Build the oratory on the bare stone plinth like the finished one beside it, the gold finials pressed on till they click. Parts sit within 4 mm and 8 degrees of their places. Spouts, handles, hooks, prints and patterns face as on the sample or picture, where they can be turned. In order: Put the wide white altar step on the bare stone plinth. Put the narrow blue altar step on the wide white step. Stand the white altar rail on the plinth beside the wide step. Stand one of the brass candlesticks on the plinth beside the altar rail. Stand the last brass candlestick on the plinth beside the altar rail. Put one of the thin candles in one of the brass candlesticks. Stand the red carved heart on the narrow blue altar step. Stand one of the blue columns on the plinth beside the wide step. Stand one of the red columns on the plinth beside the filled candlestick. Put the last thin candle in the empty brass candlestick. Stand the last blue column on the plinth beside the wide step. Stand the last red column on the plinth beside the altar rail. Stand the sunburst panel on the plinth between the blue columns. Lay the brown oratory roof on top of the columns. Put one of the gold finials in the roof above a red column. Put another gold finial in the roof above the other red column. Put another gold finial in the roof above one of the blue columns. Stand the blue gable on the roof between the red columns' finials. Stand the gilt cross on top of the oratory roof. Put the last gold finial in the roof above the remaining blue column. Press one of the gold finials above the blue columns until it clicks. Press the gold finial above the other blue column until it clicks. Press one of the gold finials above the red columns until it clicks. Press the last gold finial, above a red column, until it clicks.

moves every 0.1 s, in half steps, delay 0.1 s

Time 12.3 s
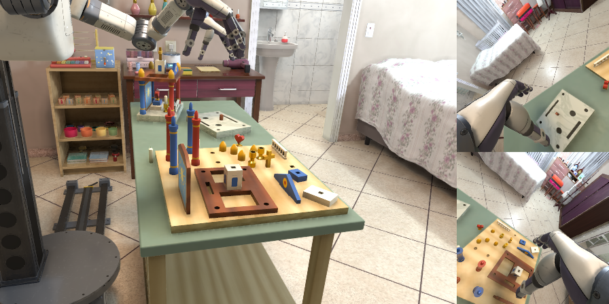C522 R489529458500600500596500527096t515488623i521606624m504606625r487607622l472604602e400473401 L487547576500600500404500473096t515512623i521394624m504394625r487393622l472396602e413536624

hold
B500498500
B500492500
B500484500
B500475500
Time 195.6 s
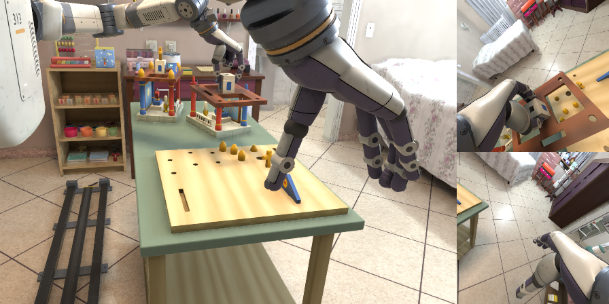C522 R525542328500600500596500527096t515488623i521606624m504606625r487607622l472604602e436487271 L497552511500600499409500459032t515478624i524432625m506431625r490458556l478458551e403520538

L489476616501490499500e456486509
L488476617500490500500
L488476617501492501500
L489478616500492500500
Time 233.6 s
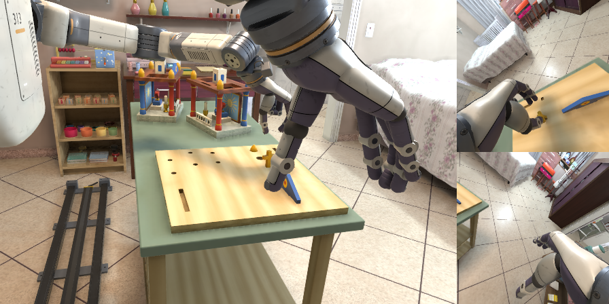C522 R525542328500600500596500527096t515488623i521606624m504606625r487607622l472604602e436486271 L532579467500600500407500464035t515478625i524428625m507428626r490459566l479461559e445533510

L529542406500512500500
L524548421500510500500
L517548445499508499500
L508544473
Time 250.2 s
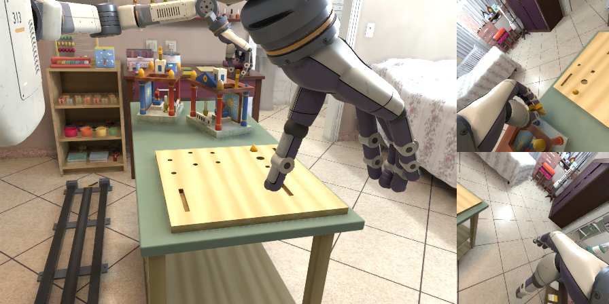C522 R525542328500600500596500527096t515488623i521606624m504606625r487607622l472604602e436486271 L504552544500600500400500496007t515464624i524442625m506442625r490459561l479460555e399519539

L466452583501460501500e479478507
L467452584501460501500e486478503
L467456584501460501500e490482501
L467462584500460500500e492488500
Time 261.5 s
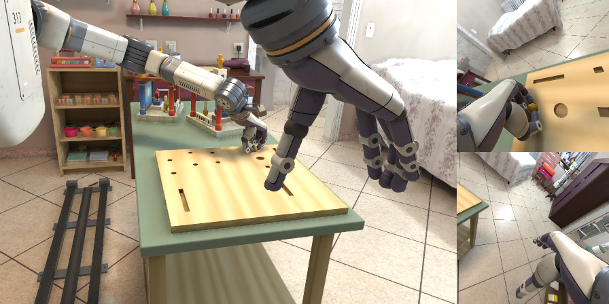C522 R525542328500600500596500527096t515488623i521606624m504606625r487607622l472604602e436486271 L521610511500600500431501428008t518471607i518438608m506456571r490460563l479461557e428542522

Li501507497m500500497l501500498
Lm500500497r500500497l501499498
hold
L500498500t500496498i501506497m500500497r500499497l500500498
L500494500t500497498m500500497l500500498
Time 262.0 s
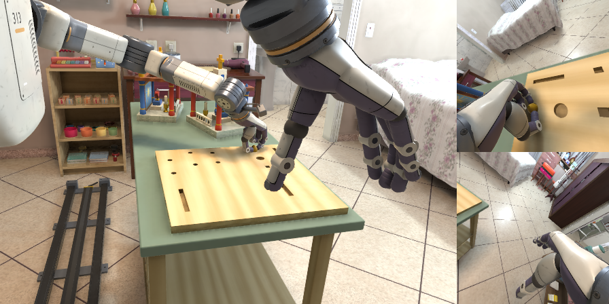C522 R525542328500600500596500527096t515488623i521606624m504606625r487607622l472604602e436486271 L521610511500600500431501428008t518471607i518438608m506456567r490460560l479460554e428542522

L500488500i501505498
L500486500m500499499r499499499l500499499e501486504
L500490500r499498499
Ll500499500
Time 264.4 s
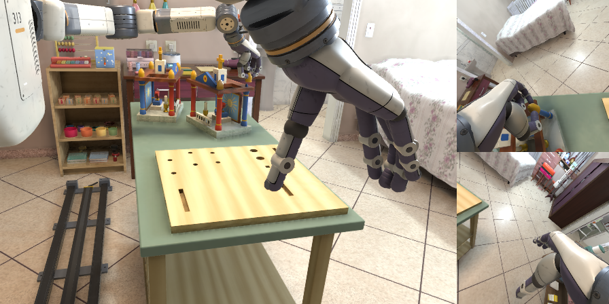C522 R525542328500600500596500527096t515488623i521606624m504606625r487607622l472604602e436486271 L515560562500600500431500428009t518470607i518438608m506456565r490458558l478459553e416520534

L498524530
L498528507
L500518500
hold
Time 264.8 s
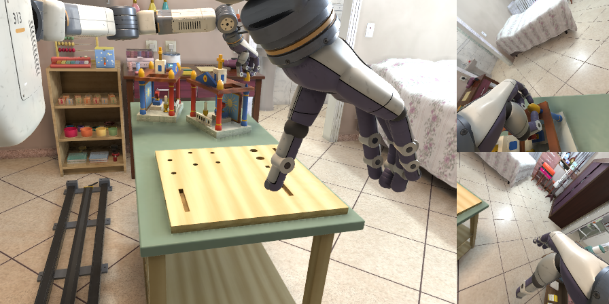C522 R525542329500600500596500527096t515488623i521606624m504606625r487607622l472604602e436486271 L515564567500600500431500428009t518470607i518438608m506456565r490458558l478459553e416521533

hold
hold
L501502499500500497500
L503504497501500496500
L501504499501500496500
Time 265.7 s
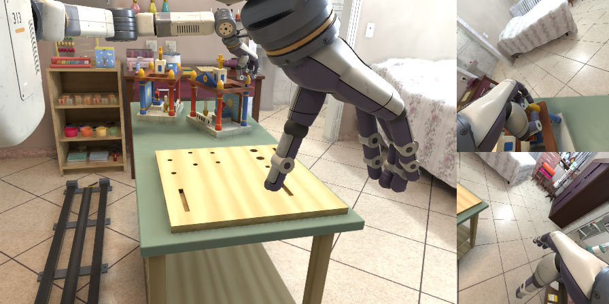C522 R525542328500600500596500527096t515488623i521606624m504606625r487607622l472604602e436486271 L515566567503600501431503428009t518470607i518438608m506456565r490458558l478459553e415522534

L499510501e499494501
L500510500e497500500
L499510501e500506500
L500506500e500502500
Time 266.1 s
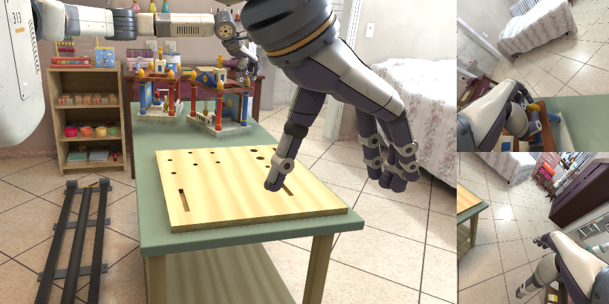C522 R525542328500600500596500527096t515488623i521606624m504606625r487607622l472604602e436486271 L515568567503600501431503428009t518470607i518438609m506456565r490458558l478459553e415522534

hold
hold
hold
Lt500499500i500503499
L500500500t501500500i500501500
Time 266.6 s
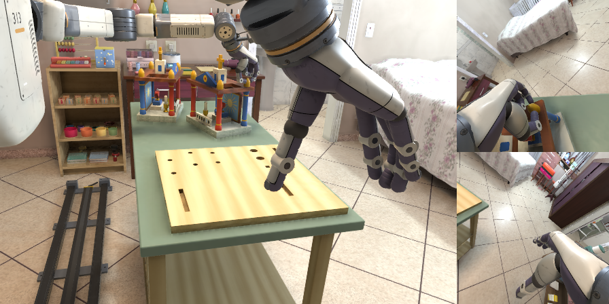C522 R525542328500600500596500527096t515488623i521606624m504606625r487607622l472604602e436486271 L515568567503600501431503428009t518470607i518438608m506456565r490458558l478459553e415522534

Lt500502500i500498500
Lt500505501i500495500
Lt499509499i499490499m500500502r500500502l500500501
Lt499506499m500501505r500501505l501502503
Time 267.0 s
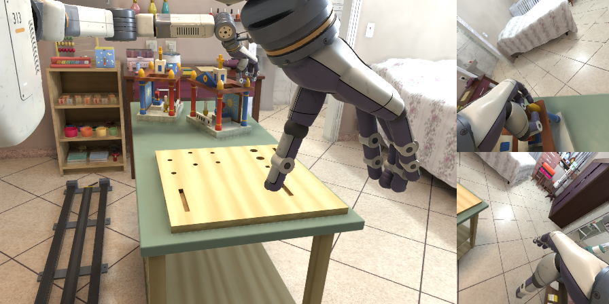C522 R525542328500600500596500527096t515488623i521606624m504606625r487607622l472604602e436486271 L515568567503600501431503428012t518472607i518436609m506456565r490458558l478459553e415522534

Lt499503499i499495499m500500506
Li499499500m500500506r500501504l500500502
Lm500500504r500501503l500500502
Lr500500502
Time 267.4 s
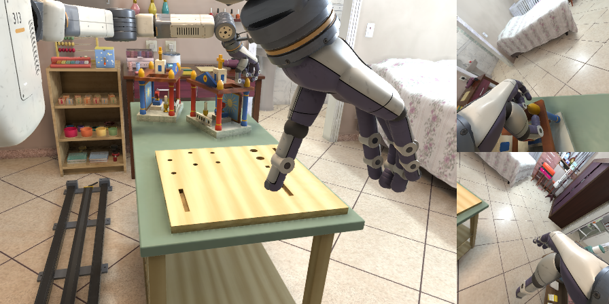C522 R525542328500600500596500527096t515488623i521606624m504606625r487607622l472604602e436486271 L515568567503600501431503428022t517478606i517428608m506456572r490459564l478460556e415522534

L500492500r500500502l500500502
L500480500r500500501
L500464500l501500502
L500450500
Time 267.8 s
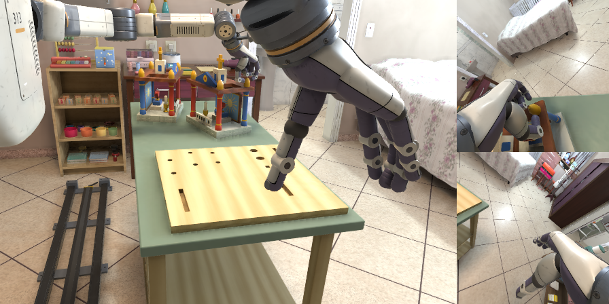C522 R525542328500600500596500527096t515488623i521606624m504606625r487607622l472604602e436486271 L515566567503600501431503428021t517478606i517428608m506456574r490459566l478460558e415521534

L500448500
L500456500
L500472500
hold
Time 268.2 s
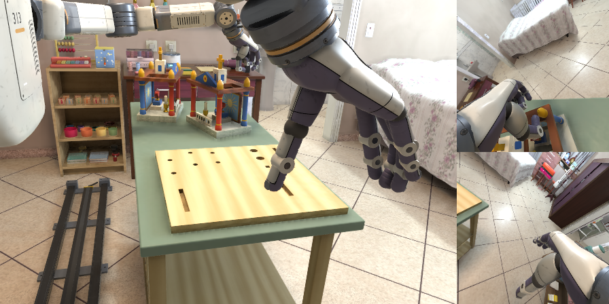C522 R525542328500600500596500527096t515488623i521606624m504606625r487607622l472604602e436486271 L515556567503600501431503428021t517478606i517428608m506456574r490460566l479461560e415518534

hold
hold
Lt500499500
Lt513493503i500493503m500500506r500501501
Lt537475501i501472509m498490532r500500517l500501506
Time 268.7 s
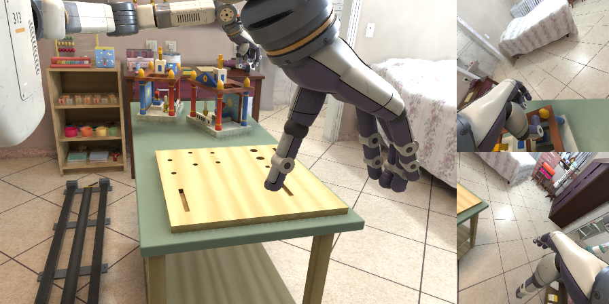C522 R525542328500600500596500527096t515488623i521606624m504606625r487607622l472604602e436486271 L515555567503600501431503428020t519477607i516426609m506457575r490460566l479461560e415518534

Lt548456490i502448502m497447551r496474548l497494528
Lt537442475i508441487m498403529r493422546l487461543
Lt508441466i508462484m500402495r493402516l478425524
Lt491459474i508484489l483425498
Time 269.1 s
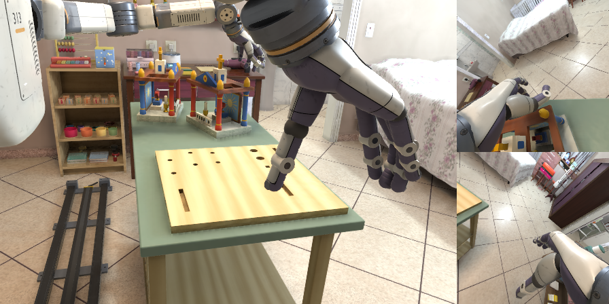C522 R525542328500600500596500527096t515488623i521606624m504606625r487607622l472604602e436486271 L515555567503600501431503428036t571428594i521368607m503385625r484413621l469443599e415518534

Lt488479486i504496496m501488492l494459487
Lt493497500i498508508r500490492l500487490
Lt496514510i491537524m499542519r501519511l502504503
Lt489529514i491570527m500586502r504567514l507538513
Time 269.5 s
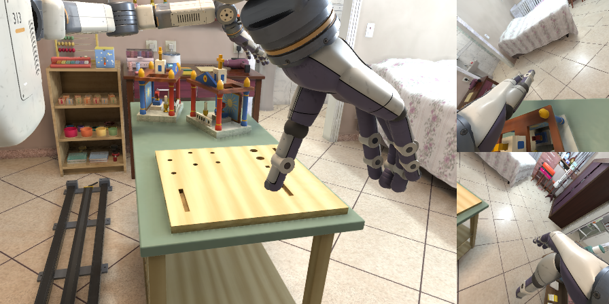C522 R525542328500600500596500527096t515488623i521606624m504606625r487607622l472604602e436486271 L515555567503600501431503428019t558401579i522371611m504363616r483364606l459383591e415518534

Lt478540509i496578514m502593467r507595481l515573496
Lt468542496i499552502m503560450r506573453l516569468
Lt476531494r504533454l506540461
Li500505499r501505478l504510474
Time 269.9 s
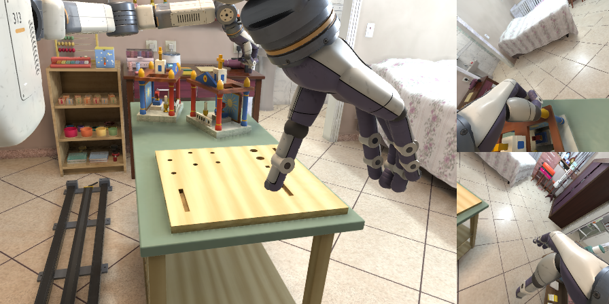C522 R525542328500600500596500527096t515488623i521606624m504606625r487607622l472604602e436486271 L515555567503600501431503428000t532443585i517447626m506455582r490458581l472460578e415518534

Lt493507496i500504499m500501496r500501493l504500492
L500496500i500503499r500500495l502500495
L496480504t497501498i500503499l501499496
L488462514501500496500t499501499
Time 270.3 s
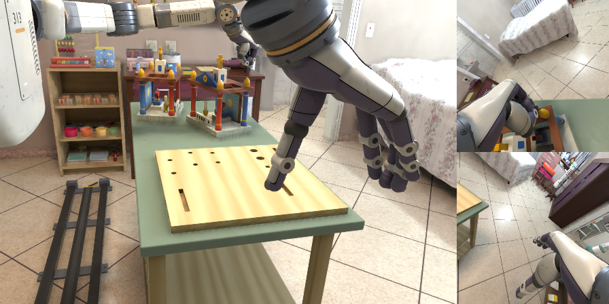C522 R525542328500600500596500527096t515488623i521606624m504606625r487607622l472604602e436486271 L515555567503600501431503428000t523455581i517451625m506456574r490460567l478462561e415518534

L471450539506500492500t499500499
L452452563507500487500
L436456581509500483500
L431464586510500482500e420496524
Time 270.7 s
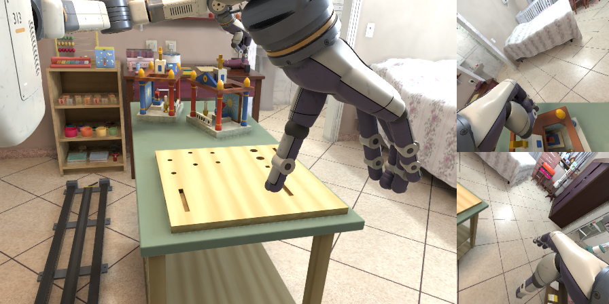C522 R525542328500600500596500527096t515488623i521606624m504606625r487607622l472604602e436486271 L509545576509599505431510428000t521456580i517453624m506457574r490460566l478461559e410516536

L428474592513500482500e420496518
L430482592512498480500
L432508588512498480500
L438534580512498483500
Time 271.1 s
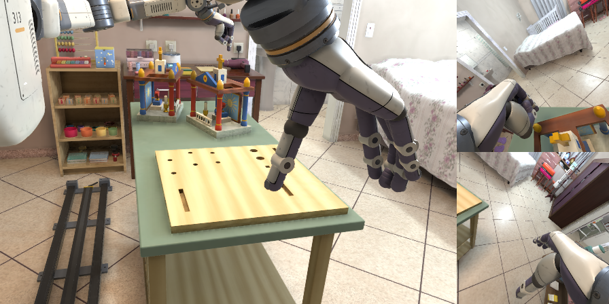C522 R525542328500600500596500527096t515488623i521606624m504606625r487607622l472604602e436486271 L493541597524596514434526429000t521456580i517453624m506457574r490460566l478461559e391516540

L455560557509500489500
L477570531504500493500
L494568511
L500550503
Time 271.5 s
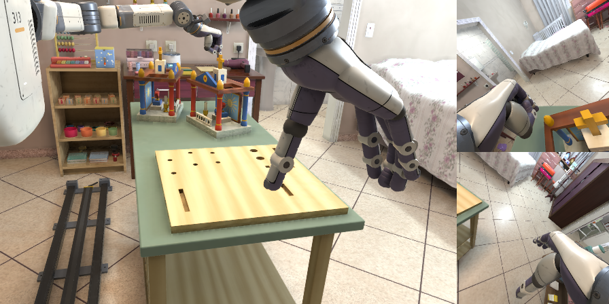C522 R525542329500600500596500527096t515488623i521606624m504606625r487607622l472604602e436486271 L487554605529594518436533430000t521456580i517453624m506457574r490460566l478461559e385520541

L501528499
hold
hold
hold
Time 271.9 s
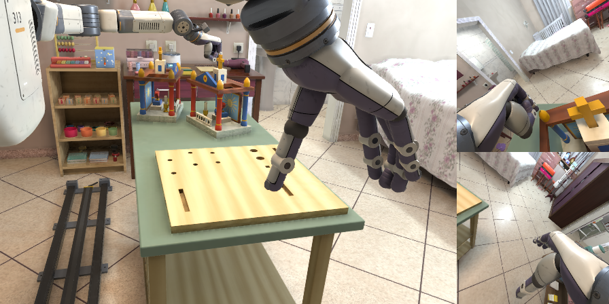C522 R525542328500600500596500527096t515488623i521606624m504606625r487607622l472604602e436486271 L487557605529594518436533430000t521456580i517453624m506457574r490460566l478461559e385521541

hold
L500506500
L500512500
L500516500
L501516499
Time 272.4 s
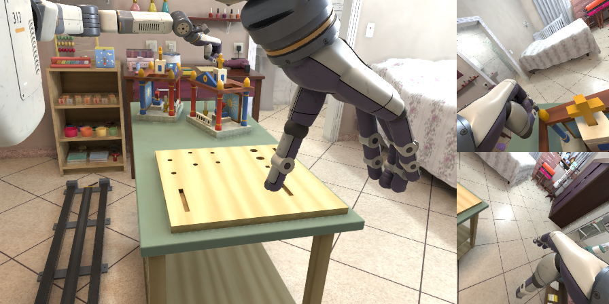C522 R525542328500600500596500527096t515488623i521606624m504606625r487607622l472604602e436486271 L487559605529594518436533430000t521456580i517453624m506457574r490460566l478461559e385521541

L501520499
L500522500
L500530500
L500540503
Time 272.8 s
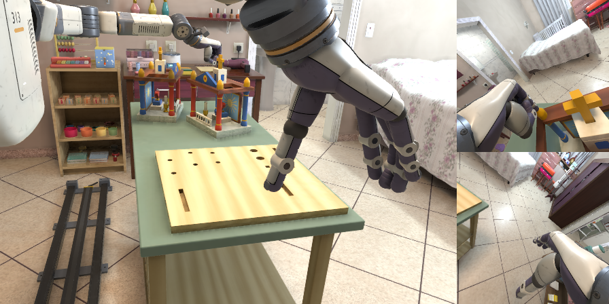C522 R525542328500600500596500527096t515488623i521606624m504606625r487607622l472604602e436486271 L487560604530594518437534431000t521456580i517452625m506457574r490460566l478461559e385522540

L501548504499500504500
L501556504
L501560504
L501564504i500501500
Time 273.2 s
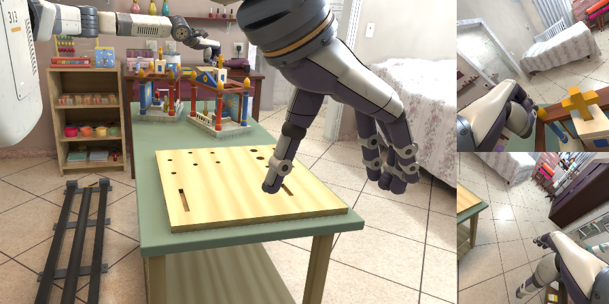C522 R524542327500600501596500527096t515488623i521606624m504606625r487607622l472604602e436486271 L487561604532593519437536431000t521456580i517450625m506457574r490460566l478461559e385522540

hold
Li501503499
hold
Li501505499
hold
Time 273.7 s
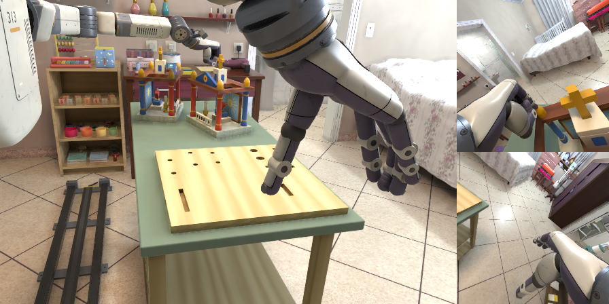C522 R524542327500600501596500527096t515488623i521606624m504606625r487607622l472604602e436486271 L487561604532593520437537431000t521456580i517446626m506457574r490460566l478461559e384522540

L503566509
L503570509i501508497
L504574507i501508497
hold
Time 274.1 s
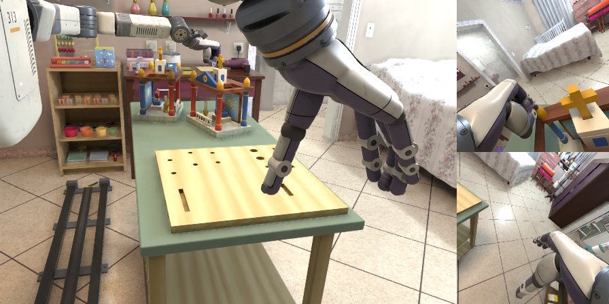C522 R524542327500600501596499527096t515488623i521606624m504606625r487607622l472604602e436486271 L487561604533592520438537431000t521456580i517451625m506457574r490460566l478461559e384522540

Li501506498
hold
hold
L501556507i501505498
L503538509i501506498
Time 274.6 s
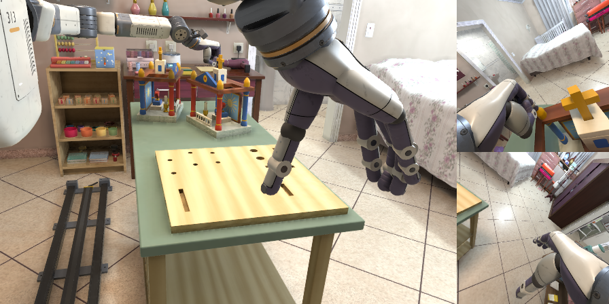C522 R524542327500600501596499527096t515488623i521606624m504606625r487607622l472604602e436486271 L487561604532593519437536431000t521456580i517451625m506457574r490460566l478461559e384522540

L503520509
L503502506e504488501
L500492503
L500482500
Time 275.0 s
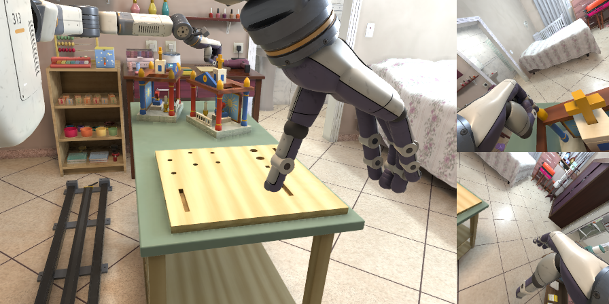C522 R525542328500600500596500527096t515488623i521606624m504606625r487607622l472604602e436487271 L487560605529594518436533430000t521456580i518455624m506457574r490460566l478461559e385521541

L500468500
L503452497i500499500
L507434490500498500500i500498501
L516424476500496500500
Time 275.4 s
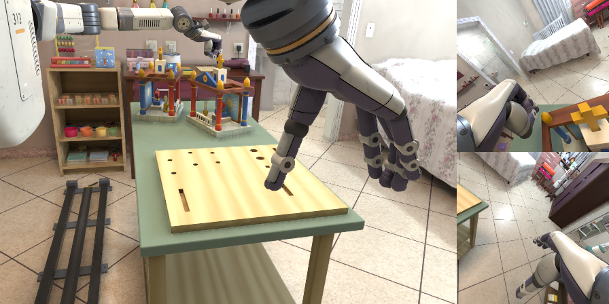C522 R525542328500600500596500527096t515488623i521606624m504606625r487607622l472604602e436486271 L488551604528594518436532430000t521456580i518455624m506457574r490460566l478461559e385519541

L532430452500490500500
L548446432500486500500i499498501
L558470416500484500500
L564488411500484500500
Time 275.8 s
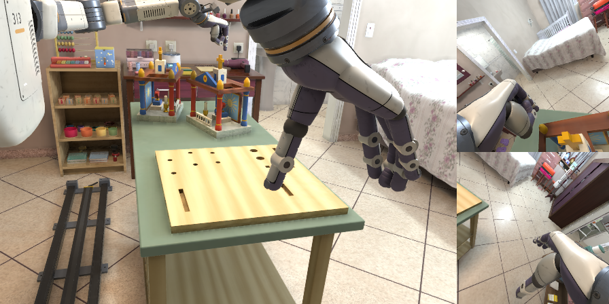C522 R525542328500600500596500527096t515488623i521606624m504606625r487607622l472604602e436486271 L496540592527594520442532425000t521456580i517453624m506457574r490460566l478461559e390517540

L564506408500482500500
L561516411500482500500e560502490
L560532415500484500500e560504487
L552544425500486500500
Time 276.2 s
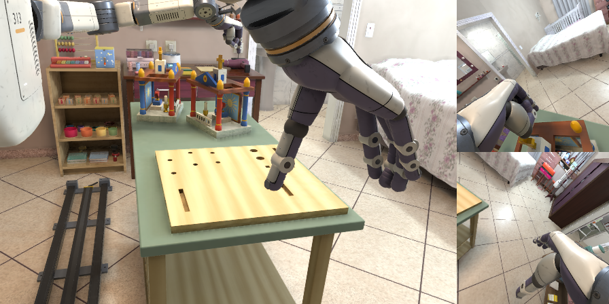C522 R525542328500600500596500527096t515488623i521606624m504606625r487607622l472604602e436486271 L507541576525594523451533419000t521456580i517452625m506457574r490460566l478461559e399518539

L536560445499490501500
L520566469499494501500
L507558490
L503544497500498500500
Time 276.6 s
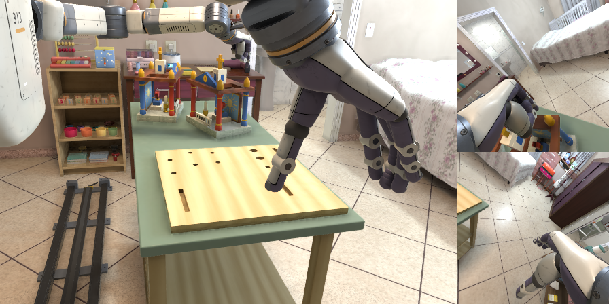C522 R525542328500600500596500527096t515488623i521606624m504606625r487607622l472604602e436486271 L514554567523594524456532416000t521456580i517452625m506457574r490460566l478461559e408522537

L500524500
L500510497500500500500
hold
hold
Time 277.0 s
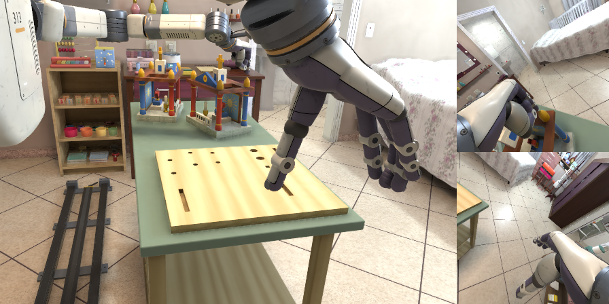C522 R525542328500600500596500527096t515488623i521606624m504606625r487607622l472604602e436486271 L514557566523594524456532416000t521456580i517452625m506457574r490460566l478461559e408523536

hold
L500506503
L500512503
L500516500
L500516500
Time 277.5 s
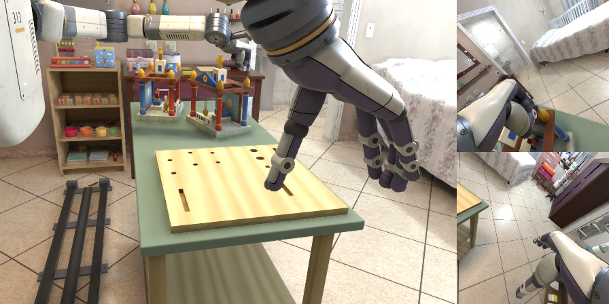C522 R525542328500600500596500527096t515488623i521606624m504606625r487607622l472604602e436486271 L514558567523594524456532416000t521456580i517452625m506457574r490460566l478461559e408524536

L500520500
L500524500i500501500
L500530500
L500540500i500501500
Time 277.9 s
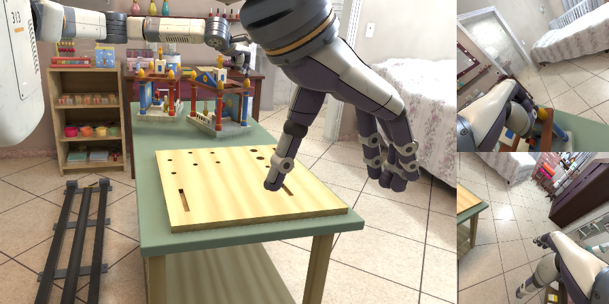C522 R525542328500600500596500527096t515488623i521606624m504606625r487607622l472604602e436486271 L514560567524594525456533416000t521456580i517452625m506457574r490460566l478461559e407525536

L500548503
L501556504e501508499
L503560506
L503562506
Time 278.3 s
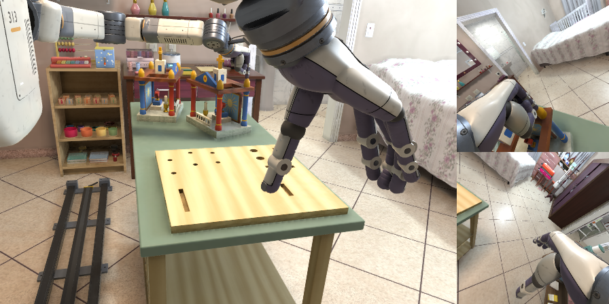C522 R524542327500600501596500527096t515488623i521606624m504606625r487607622l472604602e436486271 L513561566526593526457535417000t521456580i517449625m506457574r490460566l478461559e407525536

L501564507
Li501505499
hold
Li501507498
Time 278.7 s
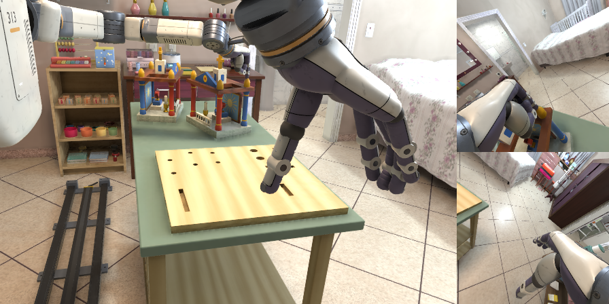C522 R524542327500600501596499527096t515488623i521606624m504606625r487607622l472604602e436486271 L513561566527593526457536417000t521456580i517450625m506457574r490460566l478461559e407525536

hold
L504562507i501505498
L503550506i501506498
L503536506i501507498
L503520506
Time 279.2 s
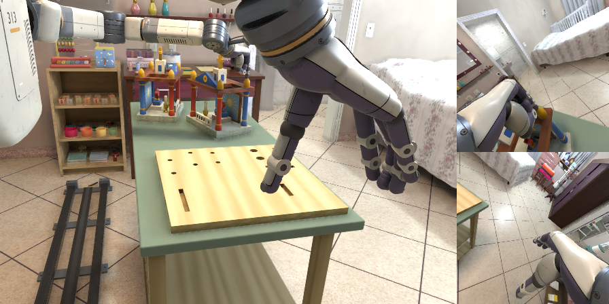C522 R524542327500600501596500527096t515488623i521606624m504606625r487607622l472604602e436486271 L513561566526593526457535417000t521456580i517450625m506457574r490460566l478461559e407525536

L503504506i501506498
L501494504
L500484500i501503499
L496474496500498500500i500502499
